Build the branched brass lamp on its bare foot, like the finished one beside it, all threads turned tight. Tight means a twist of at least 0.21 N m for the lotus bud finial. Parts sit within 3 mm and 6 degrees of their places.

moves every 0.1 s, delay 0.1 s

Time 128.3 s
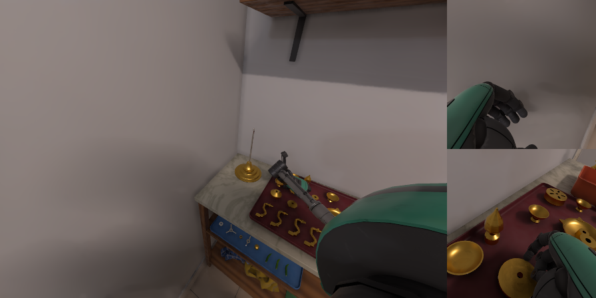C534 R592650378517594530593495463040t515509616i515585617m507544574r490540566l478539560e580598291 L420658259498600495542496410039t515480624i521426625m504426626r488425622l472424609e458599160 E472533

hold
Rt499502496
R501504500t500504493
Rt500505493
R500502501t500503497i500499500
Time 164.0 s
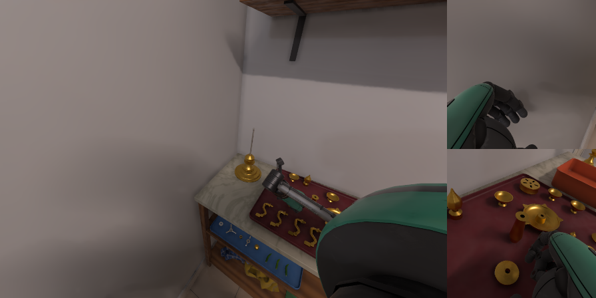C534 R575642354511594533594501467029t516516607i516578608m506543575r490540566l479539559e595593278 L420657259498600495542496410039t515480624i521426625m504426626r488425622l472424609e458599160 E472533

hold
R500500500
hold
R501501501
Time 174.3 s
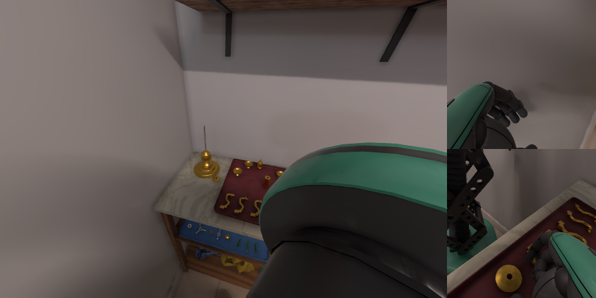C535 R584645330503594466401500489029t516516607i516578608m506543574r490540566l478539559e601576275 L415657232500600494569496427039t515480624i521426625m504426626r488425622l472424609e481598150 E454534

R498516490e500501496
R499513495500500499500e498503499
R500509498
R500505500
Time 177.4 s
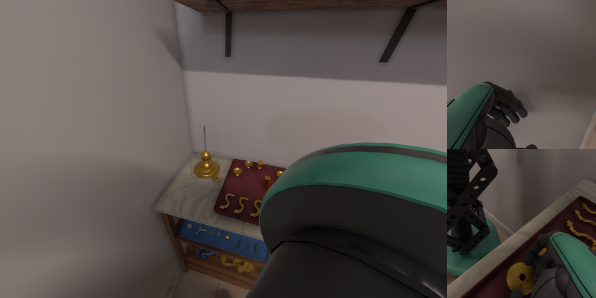C535 R583648327504594466401501490021t517521608i517571607m506545563r490543556l478542551e601577272 L415657232500600494569496427039t515480624i521426625m504426626r488425622l472424609e481598150 E454534

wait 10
R500485500
R499471500
R493462501500503500500e502496490
R485461503501506500500e497505487
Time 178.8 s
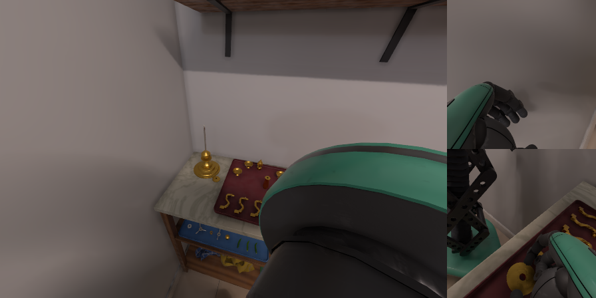C535 R583642327504594466401501489022t517521608i517571607m506545563r490543556l478542551e602575270 L415657232500600494569496427039t515480624i521426625m504426626r488425622l472424609e481598150 E454534

R472471505502512499500t501517492i502487496
R461485507503517498500
R453492509504520497500e484523484
R450494511505522497500e480527484
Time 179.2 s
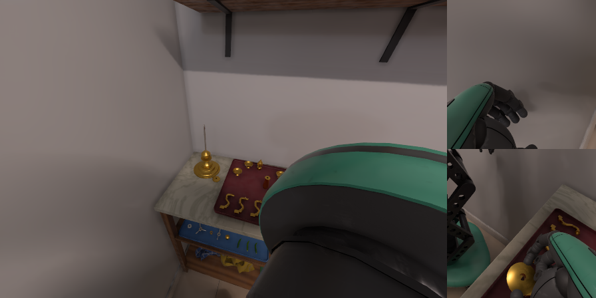C535 R572630329501595469400503506021t517522608i517571607m506545563r490543556l478542551e601578264 L415657232500600494569496427039t515480624i521426625m504426626r488425622l472424609e481598150 E454534

R449493513505523498500
R450491515504523499500
R453489520503524499500
R456487525502524499500
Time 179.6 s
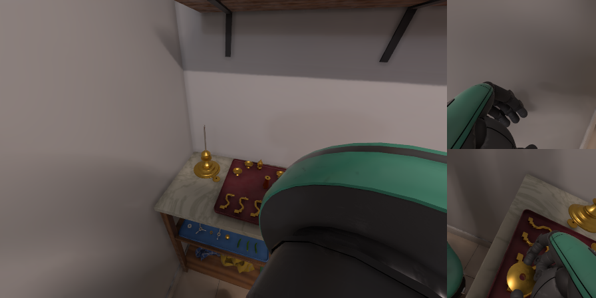C535 R551627334496597475408505538021t517522608i517571607m506545563r490543556l478542551e594587260 L415657232500600494569496427039t515480624i521426625m504426626r488425622l472424609e481598150 E454534

R461483530501524500500
R465481535501524501500
R470479538500523501500
R474477539499522501500
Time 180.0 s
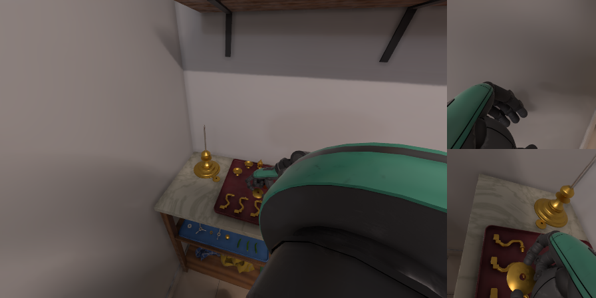C535 R533621347488597480427505568021t517522608i517571607m506545563r490543556l478542551e590592267 L415657232500600494569496427039t515480624i521426625m504426626r488425622l472424609e481598150 E454534

R477476541499522502500
R478476541499522502500
R478476541499522502500
R478477541498522502500
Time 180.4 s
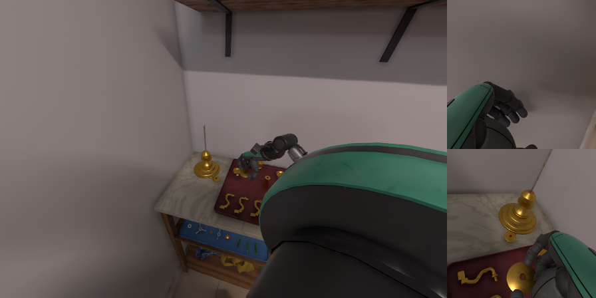C535 R524612362481597482448505585021t517522608i517571607m506545563r490543556l478542551e586593285 L415657232500600494569496427039t515480624i521426625m504426626r488425622l472424609e481598150 E454534

R477476541498521502500
R478476541499521502500
R478476541499522502500
R477477541499522502500
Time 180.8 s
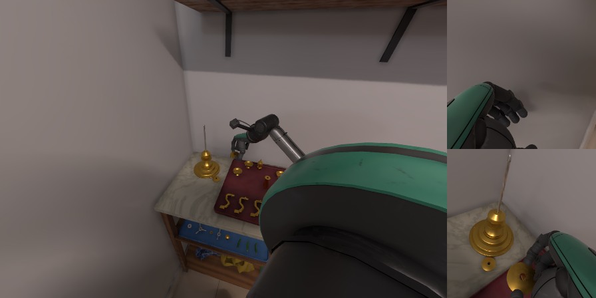C535 R512601382473595487481508598021t517522608i517571607m506545563r490543556l478542551e580589305 L415657232500600494569496427039t515480624i521426625m504426626r488425622l472424609e481598150 E454534

R477476541499522502500
R478476541499522502500
R478477541499522502500
R478477540499521502500e463477533
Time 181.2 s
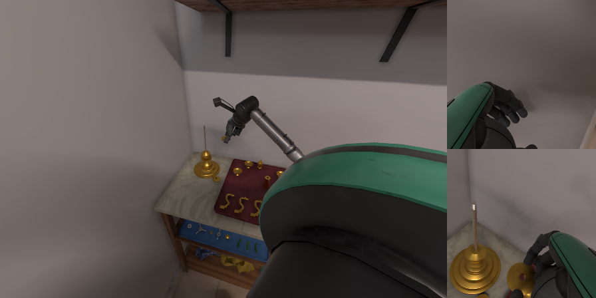C535 R502591399467594495512510599021t517522608i517571607m506545563r490543556l478542551e570580323 L415657232500600494569496427039t515480624i521426625m504426626r488425622l472424609e481598150 E454534

R479478537499519502500e460479528
R482480533499518502500
R485485525499514502500
R488489518500510501500
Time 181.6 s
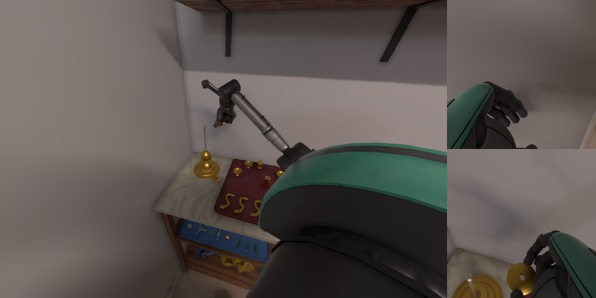C535 R493581416464593503540513591021t517522608i517571607m506545563r490543556l478542551e553571335 L415657232500600494569496427039t515480624i521426625m504426626r488425622l472424609e481598150 E454534

R493495509500505500500t502517492i502487497
hold
hold
hold
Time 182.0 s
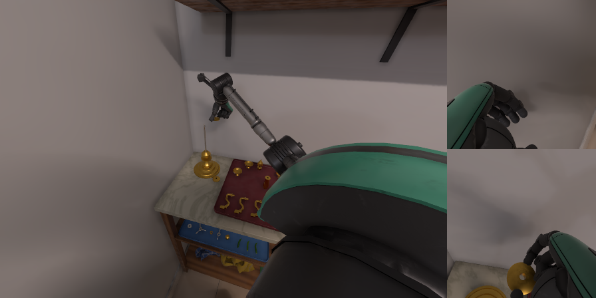C535 R490578421464593505548514587022t517522607i517572608m506545563r490543556l478542551e545568337 L415657232500600494569496427039t515480624i521426625m504426626r488425622l472424609e482598150 E454534

R491500495501500500500
R481501491503500500500
R475501488503500499500
R475501488503500499500
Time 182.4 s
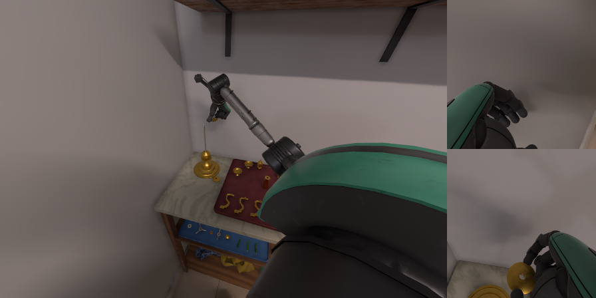C535 R486579419464593507548512587022t517522607i517572608m506545563r490543556l478542551e544570337 L415657232500600494569496427039t515480624i521426625m504426626r488425622l472424609e481598150 E454534

R478501489503500500500
R483502491
R491503495501500500500
R497503499
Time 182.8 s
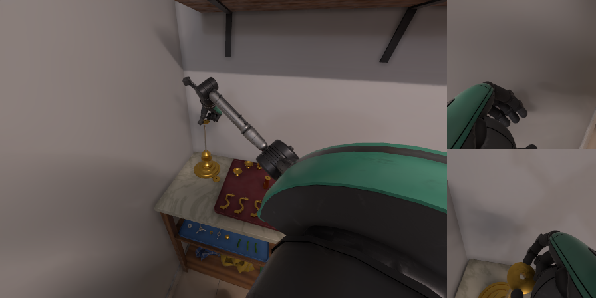C535 R477580415465593511548508587022t517522607i517572608m506545563r490543556l478542551e540572336 L415657232500600494569496427039t515480624i521426625m504426626r488425622l472424609e481598150 E454534

R500505500
R501505500
R501506500
R500506500
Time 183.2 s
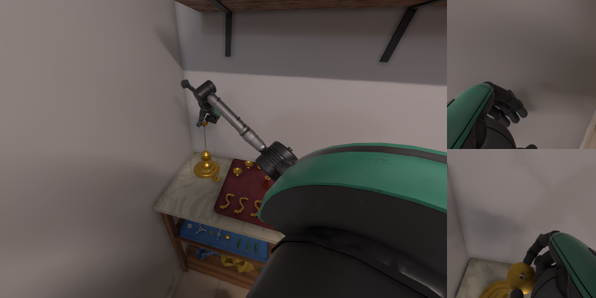C535 R477582414465593511548508587022t517522607i517572608m506545563r490543556l478542551e540573336 L415657232500600494569496427039t515480624i521426625m504426626r488425622l472424609e481598150 E454534

R500504500
hold
hold
hold
R500510499
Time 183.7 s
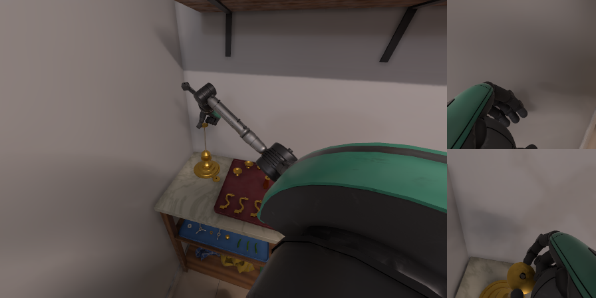C535 R477584414465593511548508587022t517522607i517572608m506545563r490543556l478542551e540573335 L415657232500600494569496427039t515480624i521426625m504426626r488425622l472424609e481598150 E454534

R500521499
R500527500i502485495e507508496
R500527500
R500527499
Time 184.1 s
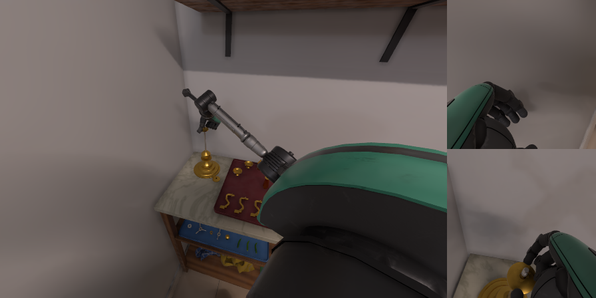C535 R477591414465593511548508587022t517522607i517572608m506545563r490543556l478542551e542576334 L415657232500600494569496427039t515480624i521426625m504426626r488425622l472424609e481598150 E454534

R500526499
R500527499
R500527499
R500527500
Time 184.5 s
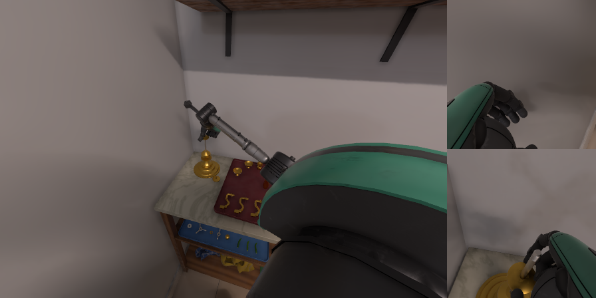C535 R477602414465593511548508587022t517522607i516572608m506545563r490543556l478542551e544580332 L415657232500600494569496427039t515480624i521426625m504426626r488425622l472424609e481598150 E454534

R500526499
R500525499
R500523500
R500518500
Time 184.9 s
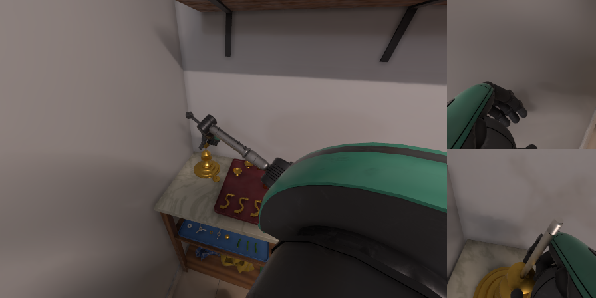C535 R477614414465593511548508587022t517522607i516572608m506545563r490543556l478542551e544583329 L415657232500600494569496427039t515480624i521426625m504426626r488425622l472424609e481598150 E454534

R500512499
R500508499
R500507499
R500505500
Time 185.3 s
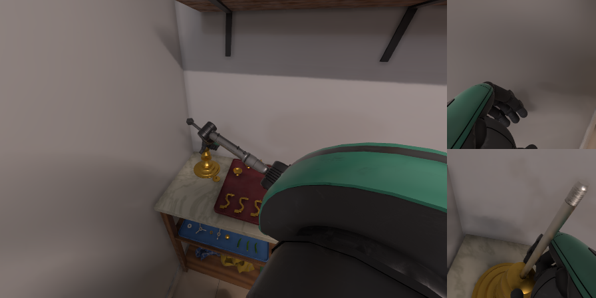C535 R477620414465593511548508587022t517522607i516572608m506545563r490543556l478542551e544585328 L415657232500600494569496427039t515480624i521426625m504426626r488425622l472424609e481598150 E454534

hold
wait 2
Rt500512496i502488496
Rt500504499i501496499
Rt500499500i500501500
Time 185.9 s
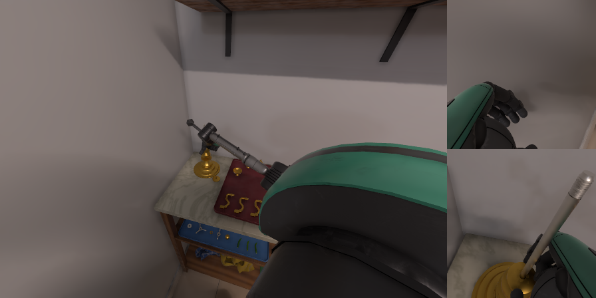C535 R477621414465593512548508587022t518522606i517572608m506545563r490543556l478542551e544585328 L415657232500600494569496427039t515480624i521426625m504426626r488425622l472424609e481598150 E454534

hold
Rt500498500i500501500
Rt499497500i499502500
Rt497495501i499505500m500499502r500499501l500499501
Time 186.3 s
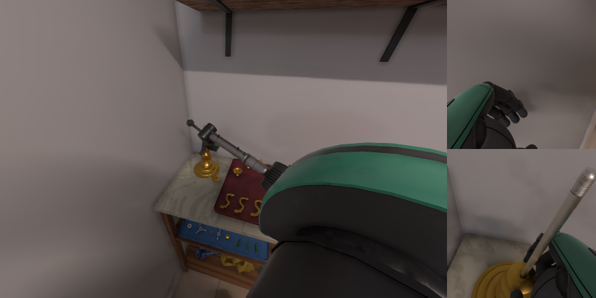C535 R477622414465593511548508587025t518520606i517574608m506545563r490543556l478542551e544585328 L415657232500600494569496427039t515480624i521426625m504426626r488425622l472424609e481598150 E454534

Rt499496500i499505499m500499505r500499502l500500503
Rt500498500i500502499m500498507r500498506l500498505
Rm500499507r500499504l500499503
R501498499t499500500m500500505r500497504l501498504
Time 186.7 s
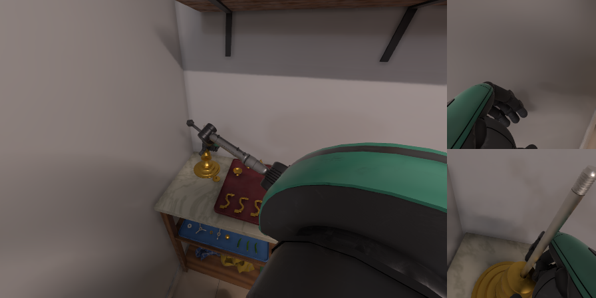C535 R477622414465593511548508587030t517516607i516579608m506543569r490541560l478540555e544585328 L415657232500600494569496427039t515480624i521426625m504426626r488425622l472424609e481598150 E454534

R505491496m500501504r500498503
R510484493r500499503l501499503e516495501
R517480485
R523481478r500501501
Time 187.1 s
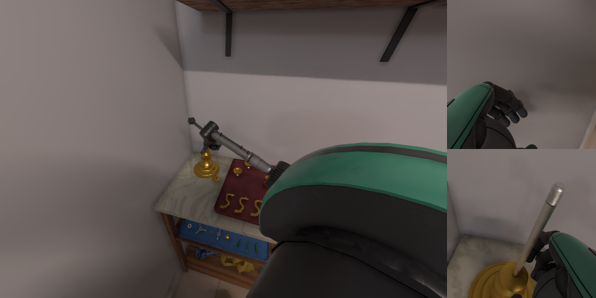C535 R480617412465593512549507587030t516516607i516578608m506544574r490539564l479539559e547584328 L415657232500600494569496427039t515480624i521426625m504426626r488425622l472424609e482598150 E454534

R525484476r500501501
R524485477r500501501
R520488480499499500500
R514492485r500500501
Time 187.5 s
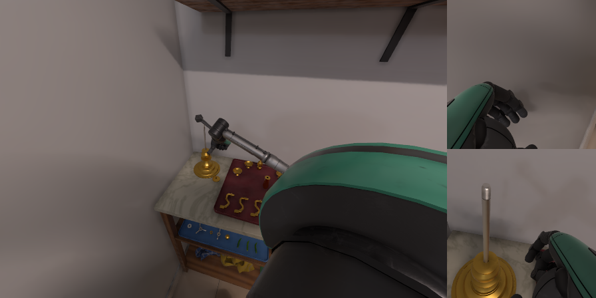C535 R490610402465593512548507587030t516516607i516578608m506544574r490540565l479539559e561583325 L415657232500600494569496427039t515480624i521426625m504426626r488425622l472424609e481598150 E454534

R507496492
hold
hold
hold
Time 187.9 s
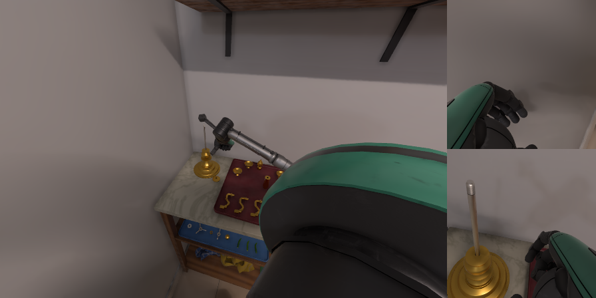C535 R493609399465593511548508587030t516516607i516578608m506544574r490540566l479539559e566582323 L415657232500600494569496427039t515480624i521426625m504426626r488425622l472424609e481598150 E454534

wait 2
Rt501498504i500503506m500499504
Rt504491512i501512514m499505522
Rt500482516i504521516m498528544
Rt497477511i506520509m498552543
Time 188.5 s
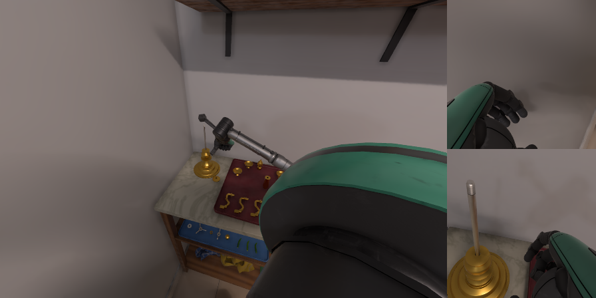C535 R493609399465593511548508587036t517513613i516584616m507543583r490540566l479539559e566582324 L415657232500600494569496427039t515480624i521426625m504426626r488425622l472424609e481598150 E454534

Rt499483504i506512502m501554525
Rt499490499i504505499m503532505
Rm502515499
hold
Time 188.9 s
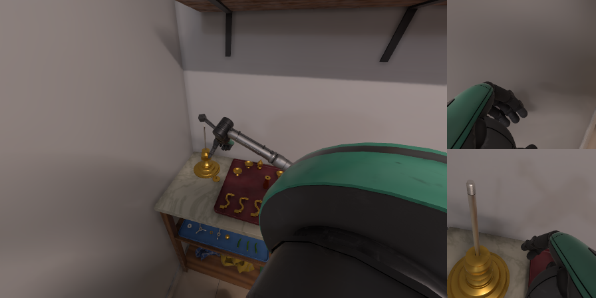C535 R493609399465593511548508587096t516490624i523605624m506601626r490540566l479539559e566582324 L415657232500600494569496427039t515480624i521426625m504426626r488425622l472424609e481598150 E454534

hold
hold
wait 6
R514503498500502500500t500511501i500491501m500495500
R529506495500504500500m500489500
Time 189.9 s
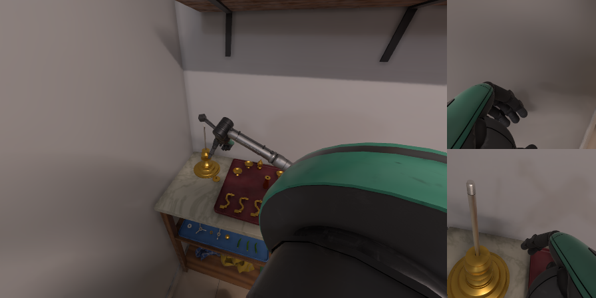C535 R493609399465593511548508587096t515488623i523606624m506606625r490540566l479539559e566582324 L415657232500600494569496427039t515480624i521426625m504426626r488425622l472424609e481598150 E454534

R541509492500506499500t500508501i500492501m500494500
R548510491501507499500m500495500
R550512491500508499500
R550512491500508499500
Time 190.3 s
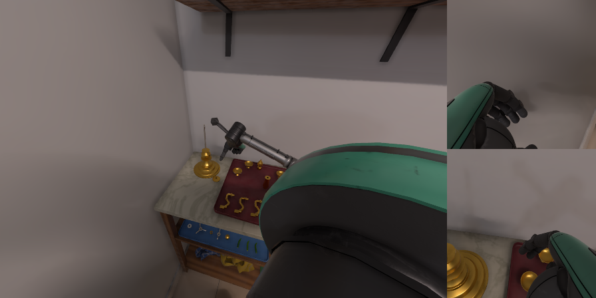C535 R509612397466593515555507583083t515498624i523596625m506598625r490540566l479539559e578580317 L415657232500600494569496427039t515480624i521426625m504426626r488425622l472424609e481598150 E454534

R550512491500507499500e523504469
R550512491500507498500e520504467
R550512491500508498500e516506467
R551511491501508499500e513506467
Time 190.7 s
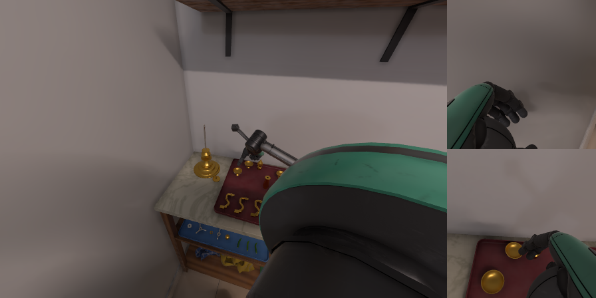C535 R528617394468593518562506578082t515498624i523595626m506596625r490540566l479539559e588582303 L415657232500600494569496427039t515480624i521426625m504426626r488425622l472424609e481598150 E454534

R551512491501508499500e512506467
R550511491500508499500e510503469
R550512491500508498500e508502471
R550512491500507498500e506501472
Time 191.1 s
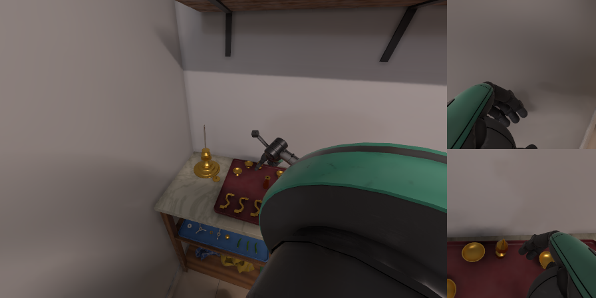C535 R552622390472593522572505569082t515498624i523595626m506596625r490540566l479539559e593584289 L415657232500600494569496427039t515480624i521426625m504426626r488425622l472424609e481598150 E454534

R550513491500507499500e505501474
R550512491501508499500e505499476
R550512491501508499500
R550511492501508499500
